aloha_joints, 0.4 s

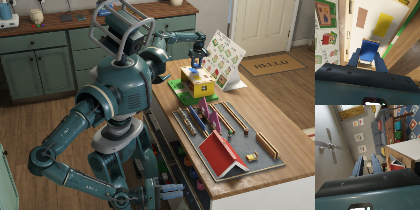R joints 39 84 -68 109 43 29 -61, 489 -287 275, 74 68 -1, -1 0 -100, 24. L joints 88 123 -104 59 -90 76 -98, -26 794 180, -13 9 -99, -57 -82 0, 41. Torso joints 471. Base. Camera 943 -1068 1213, -48 69 -54, 83 56 -2
[1.533, 2.146, -1.811, 1.024, -1.574, 1.323, -1.711, 0.37, 0.683, 1.460, -1.193, 1.901, 0.743, 0.503, -1.064, 0.22, 0.471, 0.000, 0.000, 0.000]

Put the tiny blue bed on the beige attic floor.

[1.665, 2.088, -1.921, 0.784, -1.578, 1.280, -1.939, 0.28, 0.682, 1.458, -1.194, 1.898, 0.743, 0.504, -1.065, 0.22, 0.472, 0.000, 0.000, 0.000]
